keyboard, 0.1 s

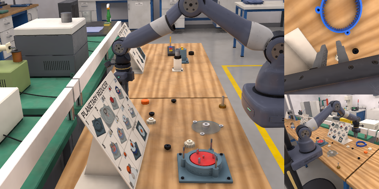R -93 539 1386, 1 100 -1, 30 1 95, 24. Base. Camera 655, -1 36 93, 100 3 0

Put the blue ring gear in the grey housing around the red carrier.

> a14 f14 w2 q3
